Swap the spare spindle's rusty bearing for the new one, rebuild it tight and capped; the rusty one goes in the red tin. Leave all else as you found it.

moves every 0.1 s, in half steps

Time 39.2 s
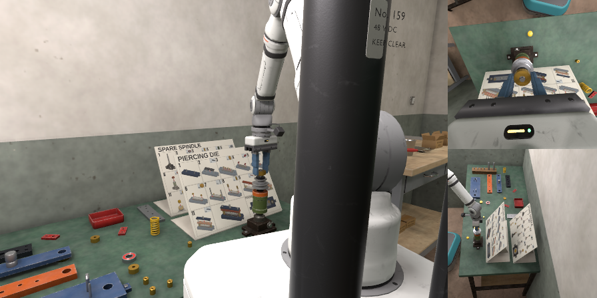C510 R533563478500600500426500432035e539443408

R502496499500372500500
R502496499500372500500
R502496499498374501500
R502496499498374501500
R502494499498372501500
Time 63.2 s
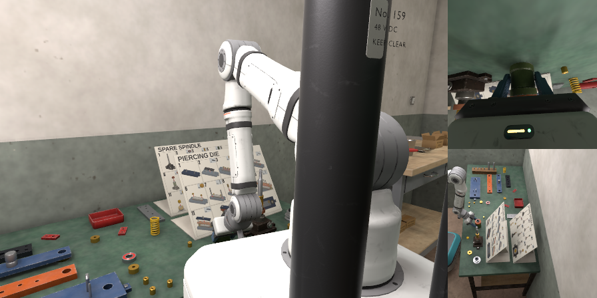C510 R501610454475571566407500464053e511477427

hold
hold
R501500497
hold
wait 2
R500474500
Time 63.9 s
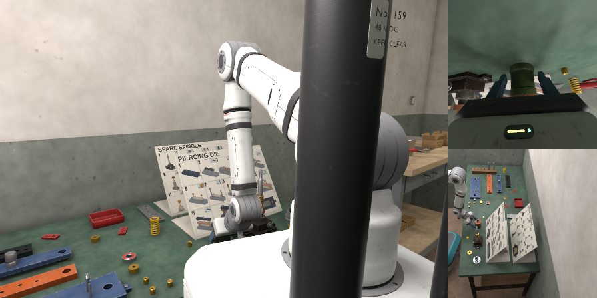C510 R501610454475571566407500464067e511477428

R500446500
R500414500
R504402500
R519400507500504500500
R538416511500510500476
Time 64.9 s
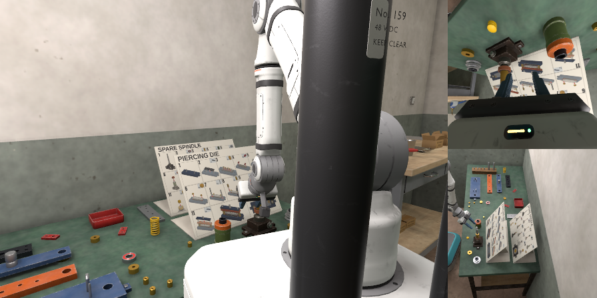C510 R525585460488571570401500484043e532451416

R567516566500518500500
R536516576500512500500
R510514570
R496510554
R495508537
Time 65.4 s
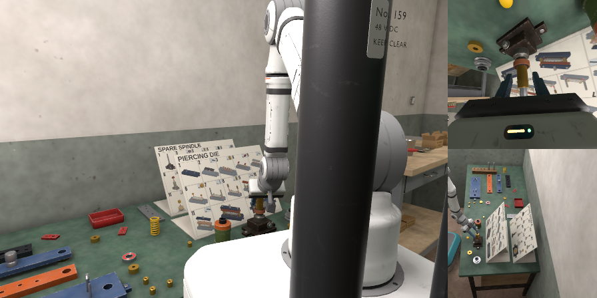C510 R534589477494571570400500493043e538456421

R497504519
hold
hold
R501498497500500500460
R500500500500500500460
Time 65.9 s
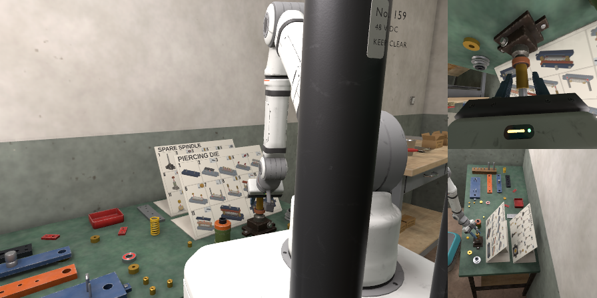C510 R534589479495571570400500493043e538457421

R500500500500500500460
R500500500500500500460
hold
hold
hold
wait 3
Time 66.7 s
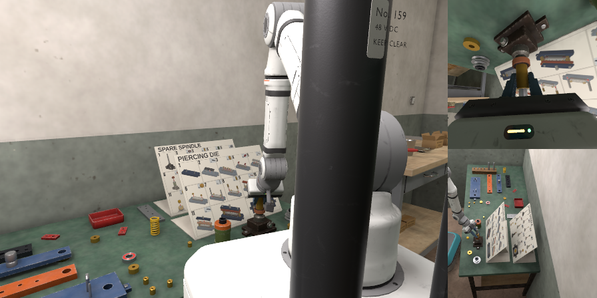C510 R534590479495571570400500493024e538457421

R500486500
R500470500
R502450499
R502436499
R500424500
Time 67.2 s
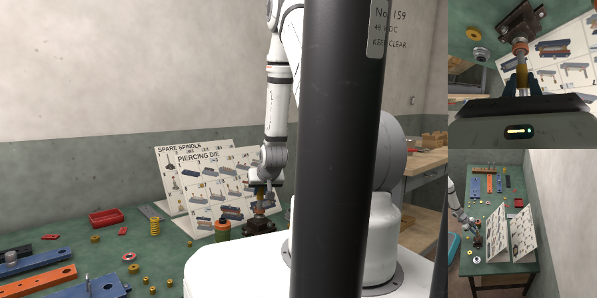C510 R534579479494571570400500493024e539450415

R500416500
R500414500
R500416500
R500416500
R500420500
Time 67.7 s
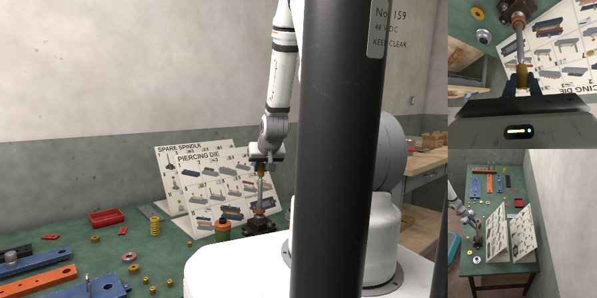C510 R534557479494571570400500493024e540435398

R500436500
R498456496
R487478475500496500500
R471490450500492500500
R456504423500488500500
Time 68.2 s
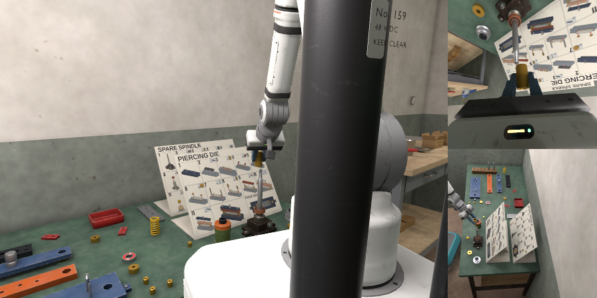C510 R530550472492571570401500489024e540428386

R450520413500486500500
R458556427500488500500
R471590451500492500500
R486614478
R493620490500498500500
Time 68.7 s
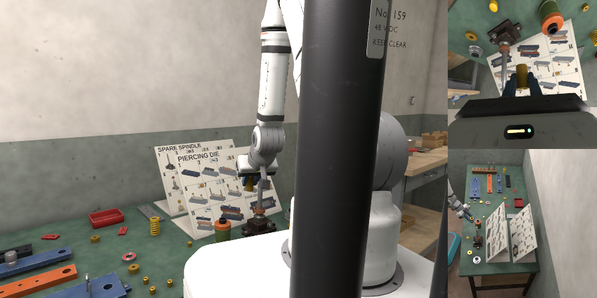C510 R522569459487571569402500482024e534434396

R497618493
R499618492500498500500
R499618494
R499616494
R498602496
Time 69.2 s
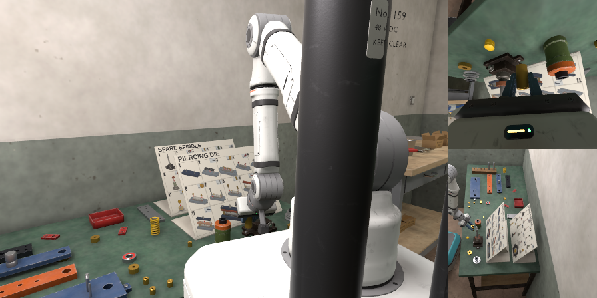C510 R521599458487571569402500481024e528462424

R499584498
R499556498
R501534497500500500514
R501514497
hold
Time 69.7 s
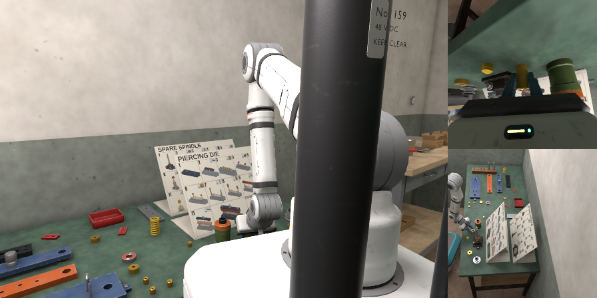C510 R521610457487571569402500481029e526477432

hold
hold
hold
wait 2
R500476500
R501448502
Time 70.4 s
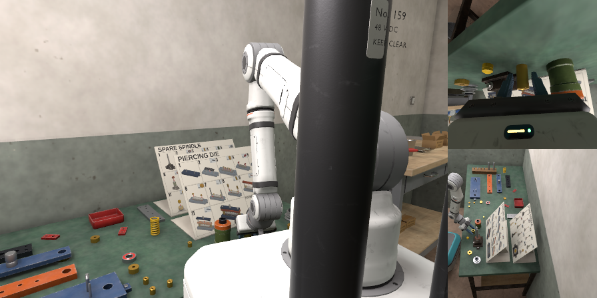C510 R521609457487571569402500481038e526476431

R505420502500502500500
R518410505500504500520
R545420512500510500500
R567442527500516500500
R560480554500516500500
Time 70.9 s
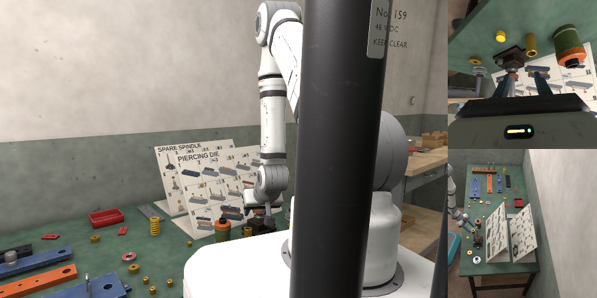C510 R529590460491571570401500487055e535456420

R535510578500510500500
R512528580500506500500
R501528565
R496520546
R497512532
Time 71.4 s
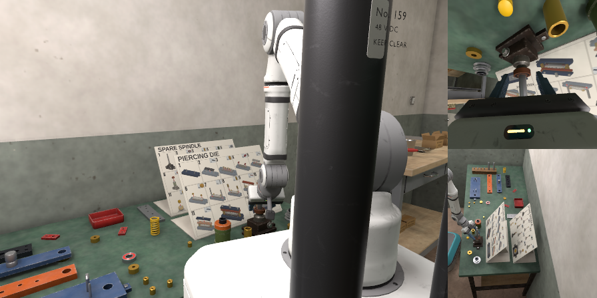C510 R534594477495571570400500493058e538461424

R498508516
hold
hold
R500498500500500500460
R500498500500500500460
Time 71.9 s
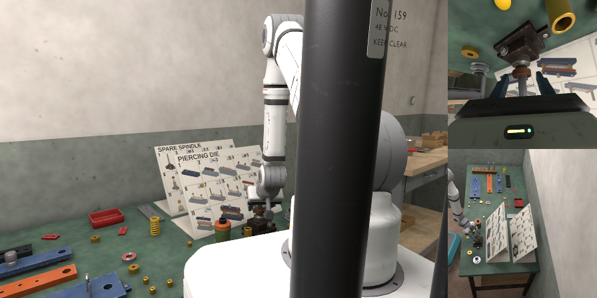C510 R534595479495571570400500493054e538462425

R500498500500500500460
R500500500500500500460
R500500500500500500460
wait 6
R498502501
hold
hold
R500488500
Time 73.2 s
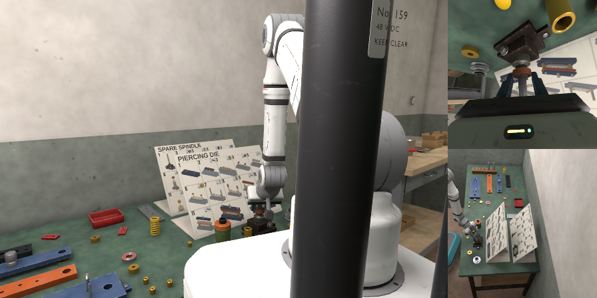C510 R534595479495571570400500493039e538462425

R500470500
R500446500
R500430500
R500418500
R500412500
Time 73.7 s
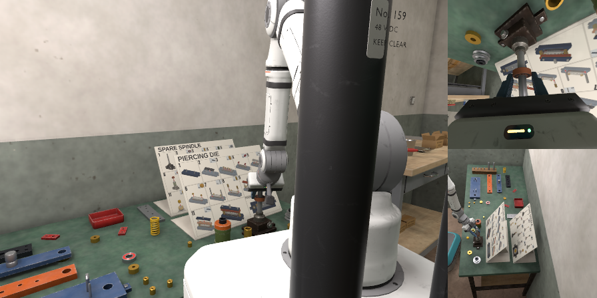C510 R534582479495571570400500493039e538450416

R500410500
R500410500
R501412502
R501414502
R500432500
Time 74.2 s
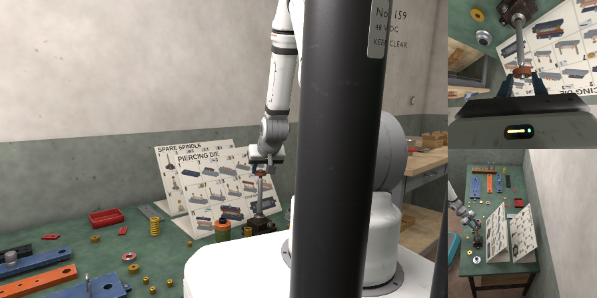C510 R534559479495571570400500493039e540435397

R496452500500498500500
R471474498500494500500
R442488493500488500500
R412502485500482500500
R394510480500476500500
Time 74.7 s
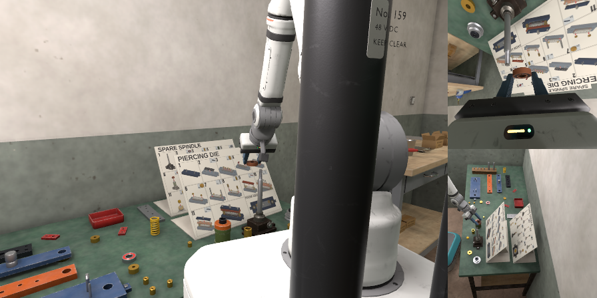C510 R523553478489571570401500485039e536431391

R387524474500476500500
R388534471500476500500
R389540469501476502500
R391542468501476502500
R391542468501476502500
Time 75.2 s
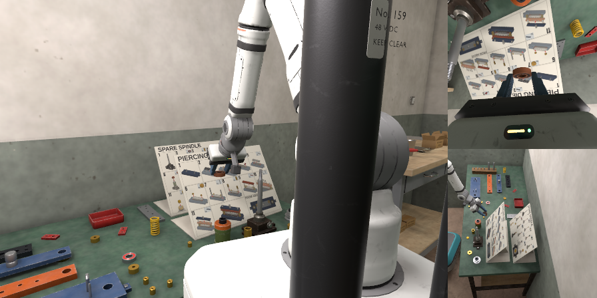C510 R495561471475571566406500465039e523436395

R392540470500476500500
R390540475500476500500
R390540480500478500500
R388538489501478502500
R386536496499480503500
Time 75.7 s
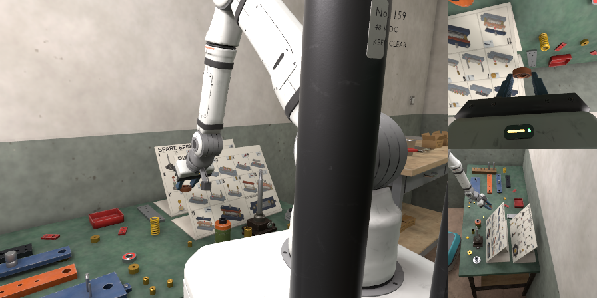C510 R467571465463571560415500447039e507445400

R387534507498482501500
R388532515500484500500
R391528525500486500500
R391526532500488500500
R392524538500490500500
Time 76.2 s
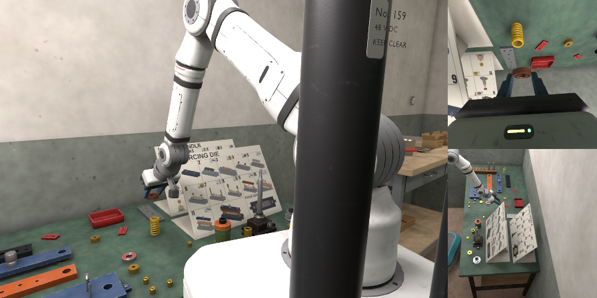C510 R438580470455571554423500436039e493457404

R394524542501492502500
R394522543501492502500
R395522545500492500500
R394522543500492500500
R397526544501494502500
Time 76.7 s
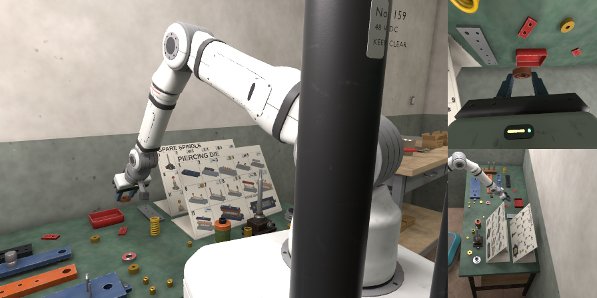C510 R410586481451571550428500431039e481475407

R406538545503496501500
R419548543503496501500
R445550534
R472540521
R492520510500500500500
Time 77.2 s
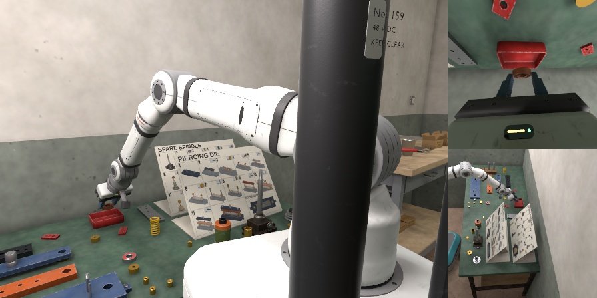C510 R392597490449571550430500429039e474497411

hold
hold
hold
hold
R500500500
R497500503
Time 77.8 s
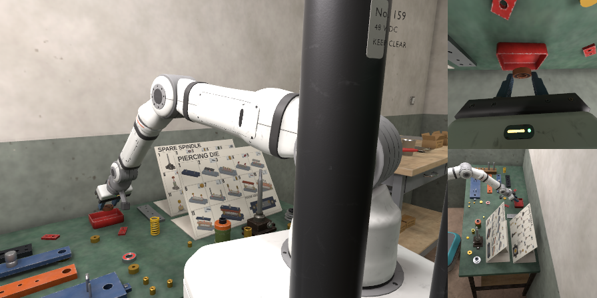C510 R392598491450571549430500429039e474499411

R486506513
R473516523
R475534522
R483548516
R493548508
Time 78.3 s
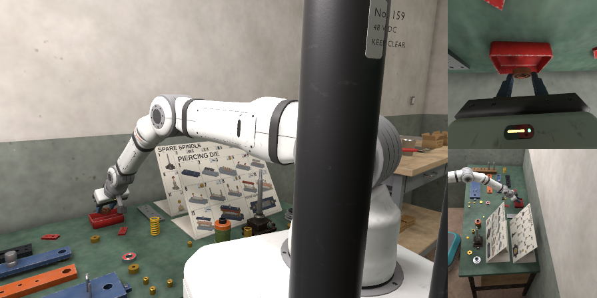C510 R387605495450571549430500428039e472512412

R496540502
R500528500
R502520499500500500510
R500508500500500500508
hold
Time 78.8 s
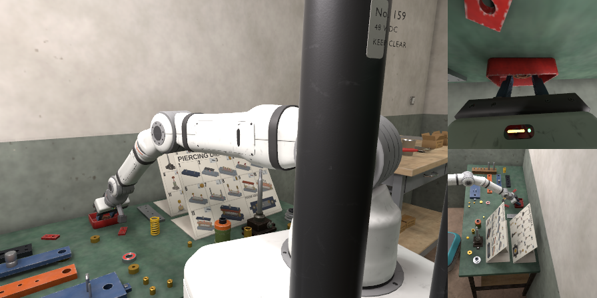C510 R387612496450571549430500429044e472519412

hold
hold
hold
R502500499
hold
hold
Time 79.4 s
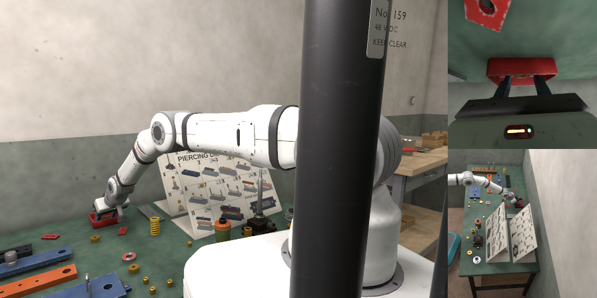C510 R387612495450571549430500428047e472519412

hold
R500472500
R501446497
R511424482
R529430458500498500509
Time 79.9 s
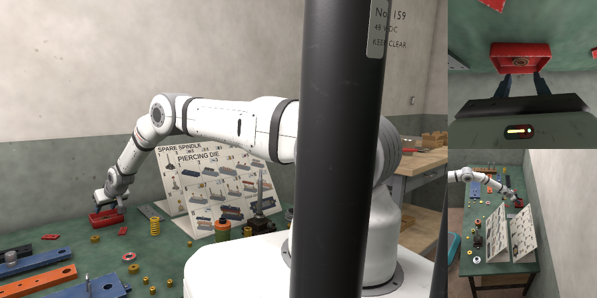C510 R389601493449571549430500428047e472509412

R548452437
R562480419500498500500
R566496409
R566496409500496500500
R568498408
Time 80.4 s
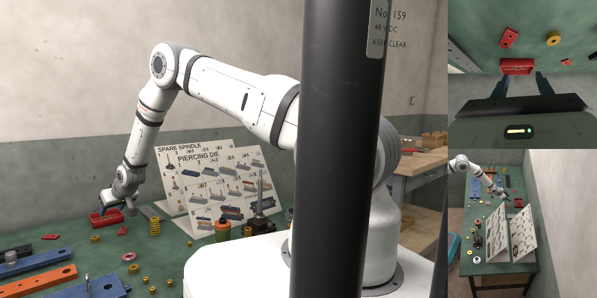C510 R404596472448570549432500427056e475483406

R568498408497496499500
R568498408497496499500
R568498408
R568500408500496500500
R566498409500494500500
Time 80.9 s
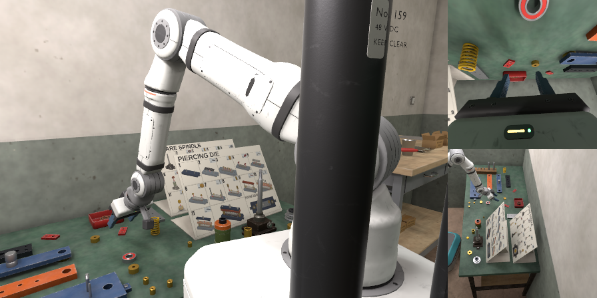C510 R422595448446570547434500425056e478469400

R566498409
R563502412500496500500
R546526431500494500500
R522548457
R498554486
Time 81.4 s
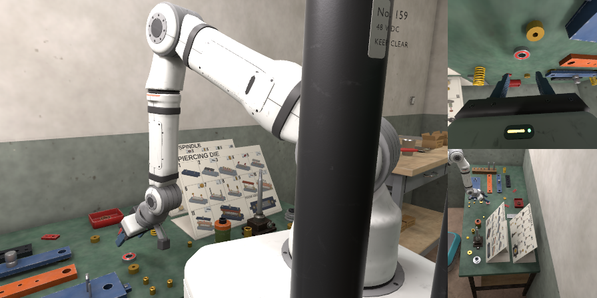C510 R433601431445570545437500422056e477467397

R487542501
R490522507
hold
hold
hold
hold
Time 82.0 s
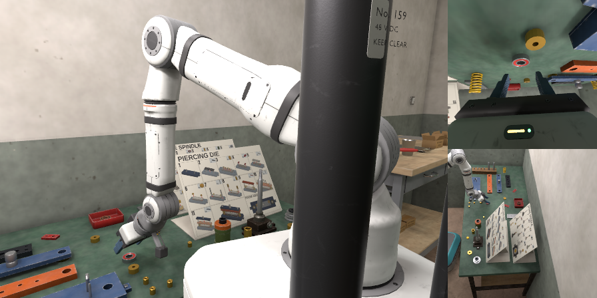C510 R431605432445570544437500422056e474472398

R500518500
R502534499
R502540499499500498500
R502530499
R502516499
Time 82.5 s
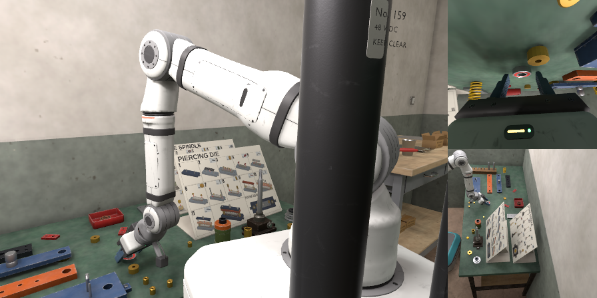C510 R432612432445571544437500422056e472478400

R500506500
hold
R502500499500500500460
R502500499500500500460
R500500500500500500460
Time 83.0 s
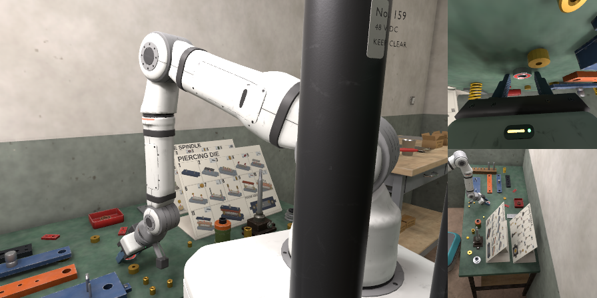C510 R432613432445571544437500422046e472479400

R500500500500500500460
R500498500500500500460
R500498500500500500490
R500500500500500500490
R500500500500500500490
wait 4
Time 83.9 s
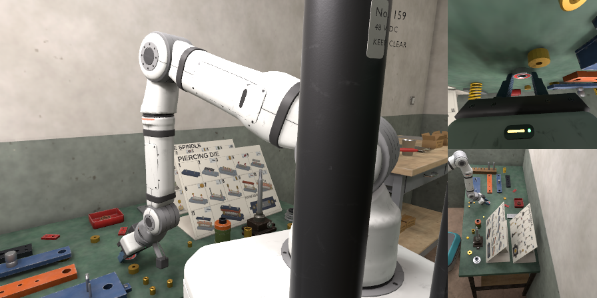C510 R431613432445571544437500422039e472479400

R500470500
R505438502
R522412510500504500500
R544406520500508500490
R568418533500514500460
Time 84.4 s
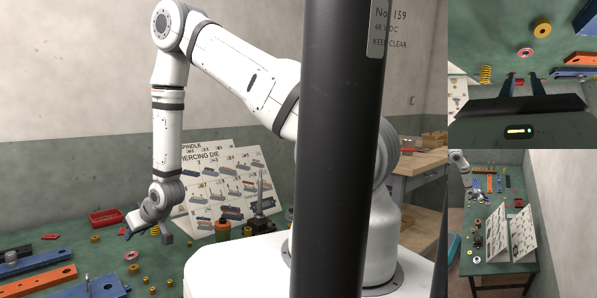C510 R438595435447571546434500425030e479465397

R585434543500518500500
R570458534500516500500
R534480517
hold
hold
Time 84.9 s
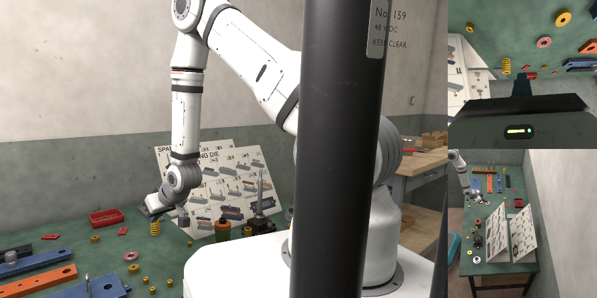C510 R449588440451571551428500430000e490455399

R483506492500496500540
R466516483500492500540
R442528474500488500540
R431540470500486500540
R438554471500488500540
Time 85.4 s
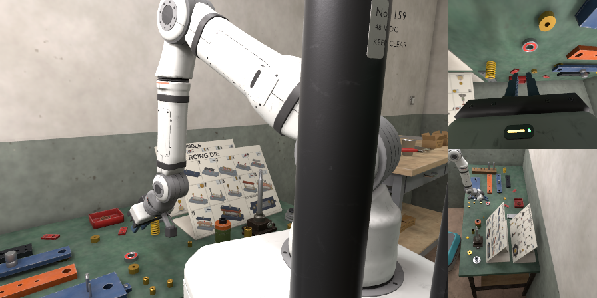C510 R437595435447571546434500425021e482461397

R454562477500490500540
R475554487500494500533
R491538495
R499518498
R502506499
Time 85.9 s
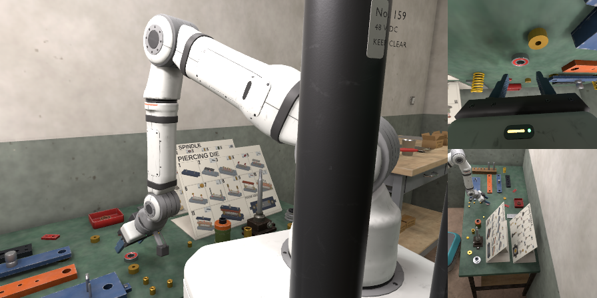C510 R432605433445571544437500422058e475472398

hold
hold
R502520499
R504538500
R504544500
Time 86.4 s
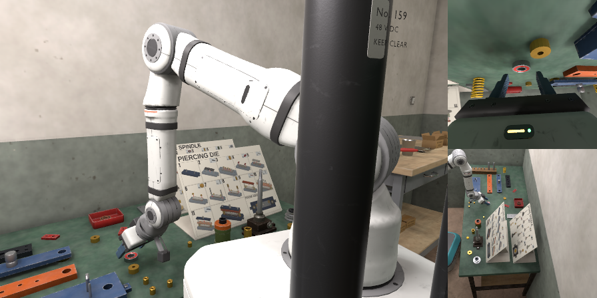C510 R433610433445571544437500422058e474475400

R502532499
R501518497
hold
hold
R500498500500502500460
R500498500500502500460
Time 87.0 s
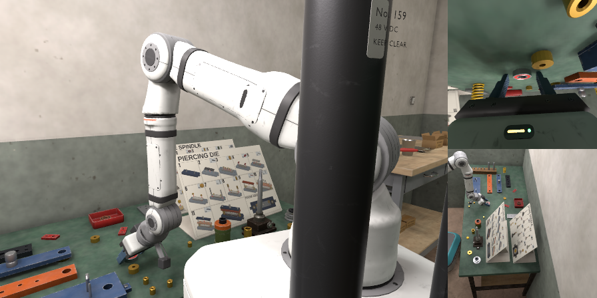C510 R433613433446571545437500423058e472480401

R500500500500500500460
R500500500500500500460
R500500500500500500460
R500500500
hold
hold
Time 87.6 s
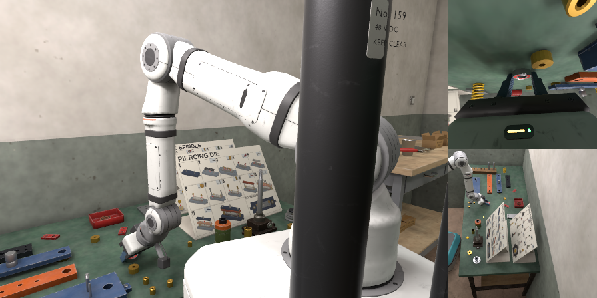C510 R433613433446571545437500423038e472480401

R500470500
R505440502
R520412511501504502500
R544408520500508500500
R568416533500514500500
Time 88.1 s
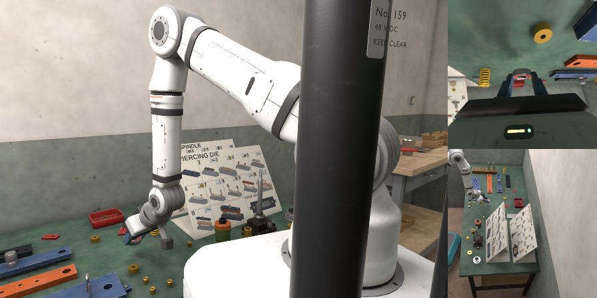C510 R437598435447571546434500424038e480465398

R584432541500518500500
R593442546500522500500
R596444547500522500500
R596444547500522500500
R598444546502522499500
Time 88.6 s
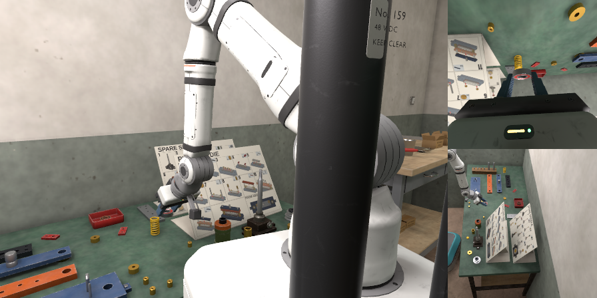C510 R460582446455571555422499437038e498450400

R596444547502524499500
R597446544500524500500
R596444547500524500500
R598444546500524500500
R596444547502524499500
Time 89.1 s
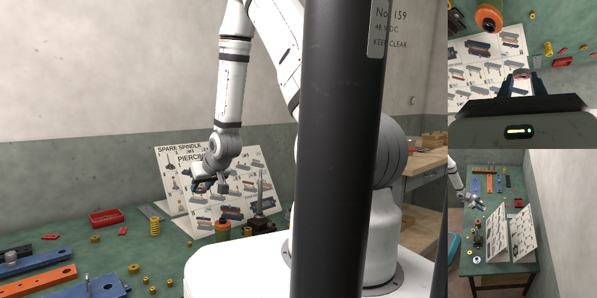C510 R485568457467571563411499454038e517438396

R597444544502524499500
R598446546499526498500
R599448545499526498500
R601456549500524500500
R604468550502524499500
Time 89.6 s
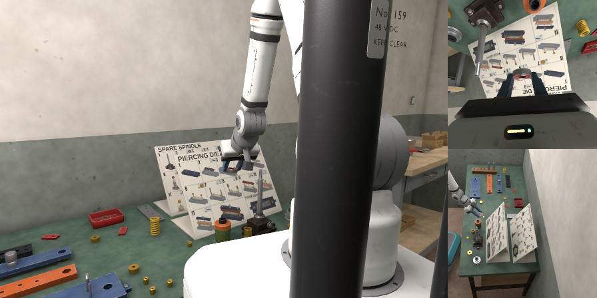C510 R510555468482571568403500474038e532430389

R606482551500526500500
R600494547500524500500
R580498536500518500500
R553500524502512499500
R525500513502508499500
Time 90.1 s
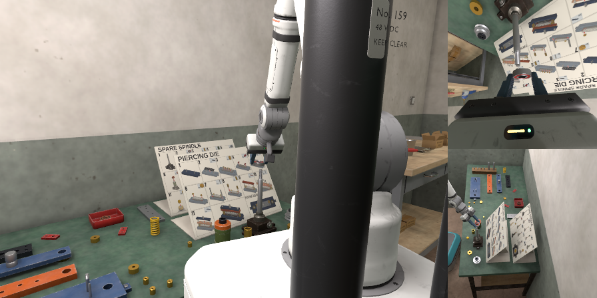C510 R533553479493571570400499491038e540431392

hold
hold
hold
R499516498
R501536497
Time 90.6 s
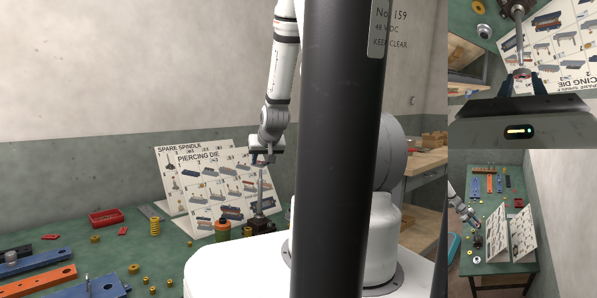C510 R534554479495570571400500493038e540432393

R501554497
R499562498
R499564498
R500564500
R500570500
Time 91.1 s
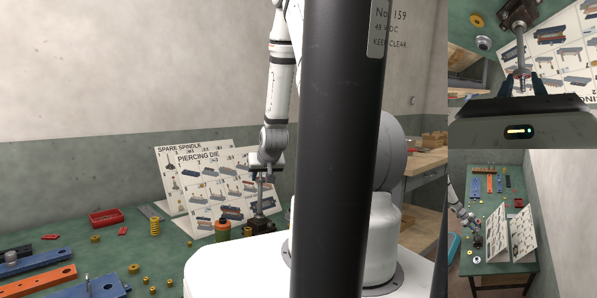C510 R534569479495570571400500493038e539441406

R500578500498498501500
R499578498
R499576498
R499572498
R500562500
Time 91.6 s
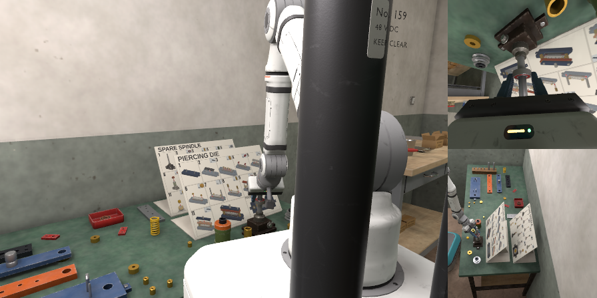C510 R534589479494571570400500492038e538456421

R499544498
R499528498
R499514498
hold
hold
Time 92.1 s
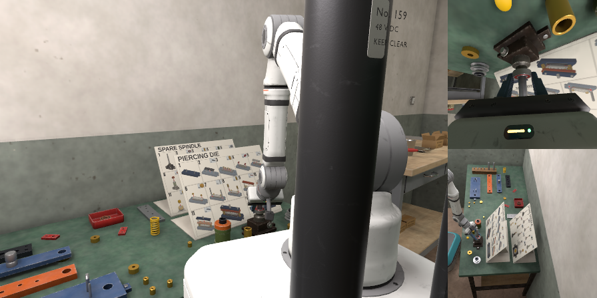C510 R534596479494571571400500492038e538463425

R499502498500500500515
hold
hold
hold
hold
hold
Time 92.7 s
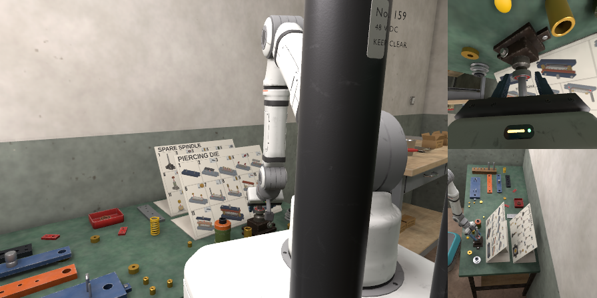C510 R533596479494571571400500492053e538463426

R502492490500500500510
R504484470
R504472446
R506462425
R491464416500496500480
